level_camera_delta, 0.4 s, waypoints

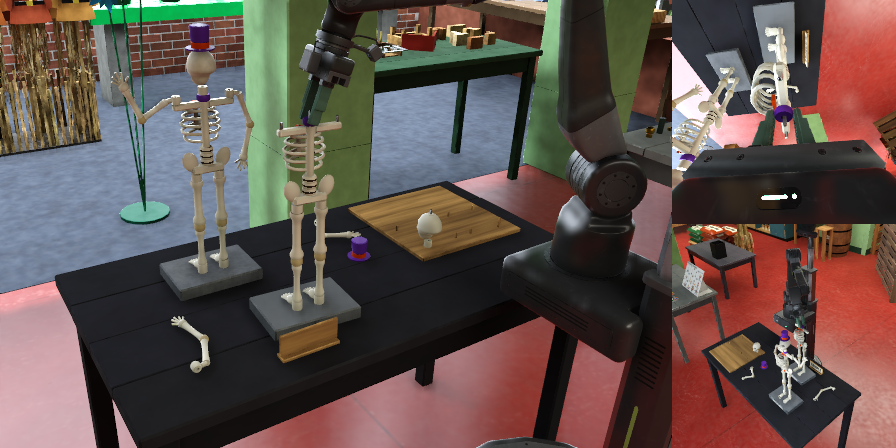R -38 371 1210, -29 94 -17, 49 0 -87, 26. Base. Camera 814, 1 44 90, 100 -3 0

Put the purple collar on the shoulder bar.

R500500501500500500515 B500500500
